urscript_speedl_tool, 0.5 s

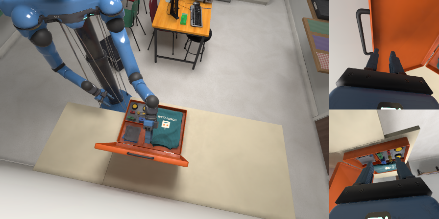R -386 1191 629, 60 79 -16, 26 0 96, 62. L -43 911 239, -7 57 -82, 24 80 54, 32. Base. Camera 1377, 5 90 43, 100 -5 0

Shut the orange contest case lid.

speedl(in_tool([0.000, 0.000, 0.000, 0.00, 0.00, 0.00]), a=5) # right
rq_move(86) # right
speedl(in_tool([0.005, -0.114, 0.038, 0.16, 0.11, -0.25]), a=5) # left
rq_move(176) # left
set_base([0.000, 0.000, 0.000])
